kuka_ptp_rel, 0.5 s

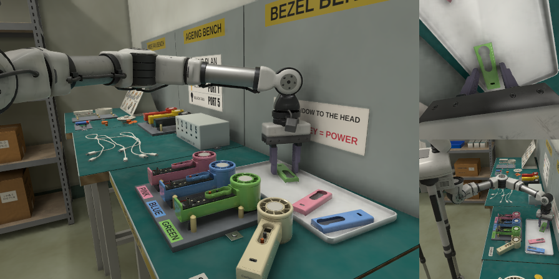R joints -20 92 98 77 86 83 75, 816 -187 21, -1 -1 -100, -75 66 0, 46. Torso joints 603. Base. Camera 182 -522 290, 70 66 -26, 68 -73 -4

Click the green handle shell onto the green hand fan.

PTP_REL {A1 0.13, A2 0.01, A3 0.27, A4 0.05, A5 0.40, A6 -0.18, A7 -0.22}
GRIP(21.6)
